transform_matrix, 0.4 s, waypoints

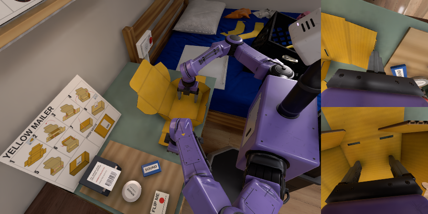R 441 -106 15, 0 0 -100, -99 -13 0, 80. L 397 204 28, 20 1 -98, -15 99 -2, 0. Base. Camera 249 468 751, 33 -50 -80, -89 -44 -10
right matrix: 0.126 -0.992 0.002 0.441 -0.992 -0.126 0.001 -0.106 -0.001 -0.002 -1.000 0.015; gripper: 0.080
left matrix: -0.968 -0.152 0.199 0.397 -0.153 0.988 0.009 0.204 -0.198 -0.022 -0.980 0.028; gripper: 0.000
base: 0.000 0.000 0.000

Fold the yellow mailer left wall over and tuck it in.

right matrix: 0.128 -0.992 0.003 0.440 -0.992 -0.128 0.005 -0.106 -0.004 -0.004 -1.000 0.004
left matrix: -0.950 -0.155 0.271 0.400 -0.218 0.950 -0.221 0.189 -0.223 -0.269 -0.937 0.064
